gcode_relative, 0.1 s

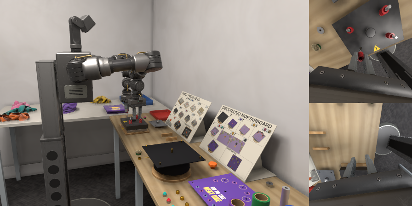R 405 -50 166, 0 0 -100, -95 -31 0, 29. L 379 237 138, 0 0 -100, -58 -81 0, 17. Base. Camera 132 -1496 611, 25 94 -23, 97 -26 1

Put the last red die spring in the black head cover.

T2 G91 G1 X0.0 Y0.0 Z-1.4 A0.0 B0.0 C0.0 S9.4
